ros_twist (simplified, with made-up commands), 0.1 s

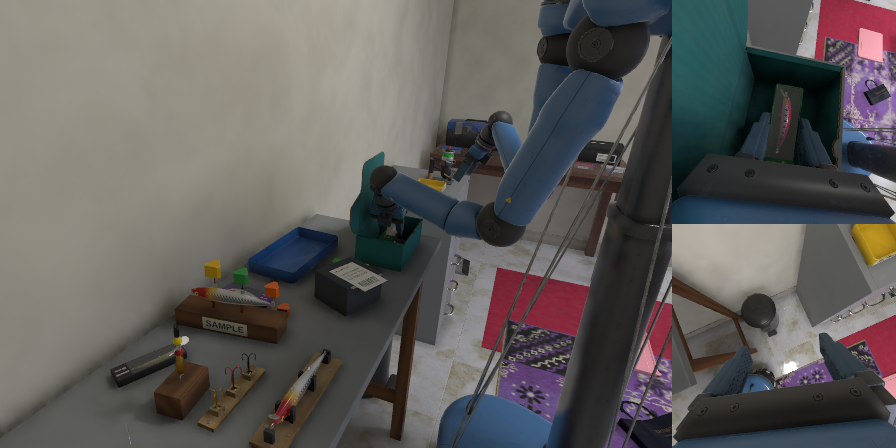R 296 -539 993, 41 -21 -89, -35 -94 6, 94. L 472 -120 910, -6 -57 -82, -99 10 0, 39. Base. Camera 290 1066 1402, 27 -89 -38, -95 -30 4

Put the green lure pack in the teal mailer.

right_twist: {linear: {x: 0.000, y: 0.000, z: 0.000}, angular: {x: 0.00, y: 0.00, z: 0.00}}
right_gripper: {position: 0.094}
left_twist: {linear: {x: 0.001, y: -0.004, z: -0.081}, angular: {x: 0.00, y: 0.03, z: -0.01}}
left_gripper: {position: 0.037}
cmd_vel: {linear: {x: 0.000, y: 0.000}, angular: {z: 0.00}}
